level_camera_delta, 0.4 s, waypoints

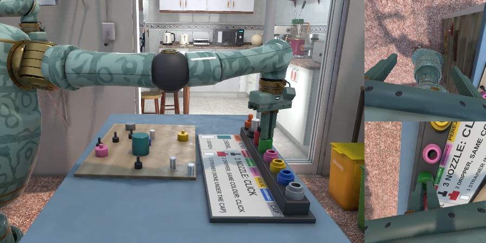R 238 284 817, 0 100 1, -90 0 -44, 8. L -570 154 1222, 0 100 0, 95 0 -32, 110. Base. Camera 384, 0 30 96, 100 -1 0

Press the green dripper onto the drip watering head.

R499499499500500500513 L499500500500500500500 B500500500
